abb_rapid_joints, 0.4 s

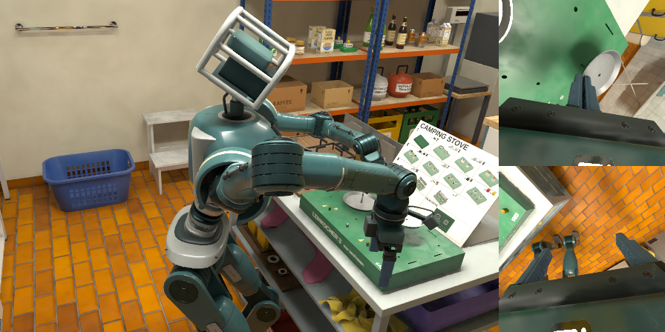R joints -23 130 23 115 -58 71 -144, 389 -304 1036, 0 0 -100, 0 -100 0, 110. L joints 72 39 -72 113 61 -71 123, 502 66 958, 45 -35 -82, 65 -51 57, 3. Torso joints 374. Base. Camera 144 -1110 1662, -6 89 -45, 100 9 4
T_ROB_R: MoveAbsJ [-23.0,130.3,23.4,115.4,-57.8,70.9,-143.7], vmax, fine, tool0;
T_ROB_R: g_MoveTo 110.0;
T_ROB_L: MoveAbsJ [72.0,39.4,-72.4,112.8,60.8,-71.4,123.3], vmax, fine, tool0;
T_ROB_L: g_MoveTo 2.7;
Set_torso [374.3];
Set_base [0.0,0.0,0.0];

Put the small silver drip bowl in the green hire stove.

T_ROB_L: MoveAbsJ [71.1,39.1,-72.9,113.4,59.4,-71.1,124.3], vmax, fine, tool0;
T_ROB_L: g_MoveTo 0.0;
Set_base [0.1,0.0,0.0];
